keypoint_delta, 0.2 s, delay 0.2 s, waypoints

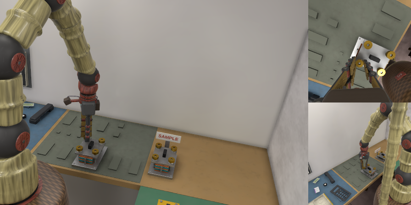R -191 803 1165, 0 100 0, 27 0 -96, 25. Base. Camera 883, 6 47 88, 99 -12 0

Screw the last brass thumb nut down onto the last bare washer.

R500499501533500485467500514 B500500500
